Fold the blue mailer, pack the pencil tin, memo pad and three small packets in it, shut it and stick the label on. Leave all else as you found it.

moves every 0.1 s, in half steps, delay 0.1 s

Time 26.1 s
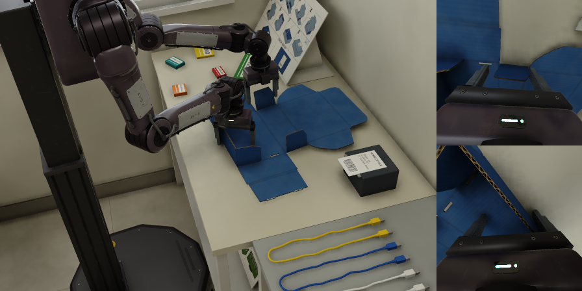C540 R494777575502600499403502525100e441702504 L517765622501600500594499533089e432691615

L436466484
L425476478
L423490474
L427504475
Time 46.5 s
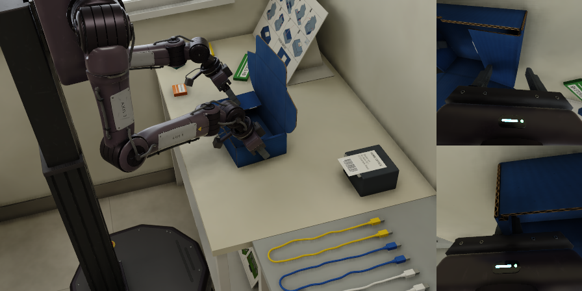C540 R517773556545588516467500595009e428702489 L495758609546589496474517595066e382701594

L508516498515492506487
L510528503520490509500
L512540504520490509491
L511542508513494505500
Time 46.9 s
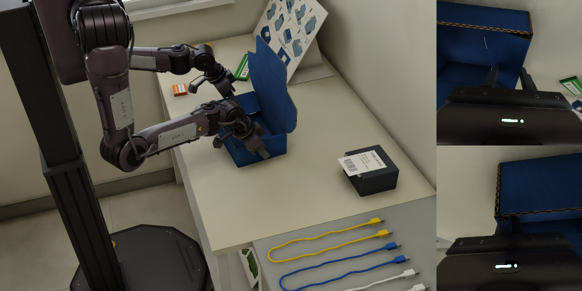C540 R517773556545588516468500595009e429702489 L496762610541591510468504595041e384702606

L511536506504500502484
L509526512500500500500
L510522507499500497490
L510524515503500490489
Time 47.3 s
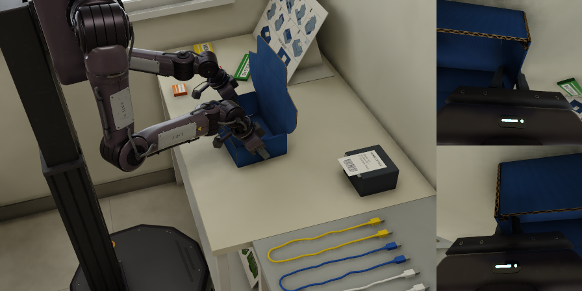C540 R517773556545588515468500595009e429702489 L497768612540591514466500594021e388702609

L510524515506500485491
L508520511506500489492
hold
hold
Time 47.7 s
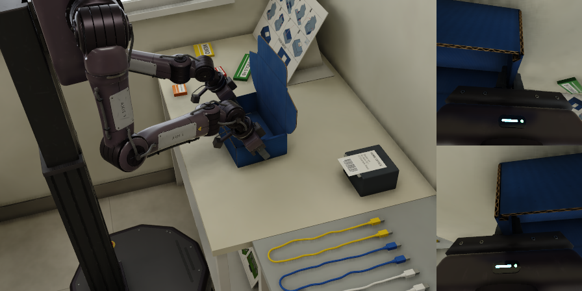C540 R517773556545588515469500595009e429702489 L498769614547587516467500594009e385702610

L506516506
L502528505
L497538505
L492546507
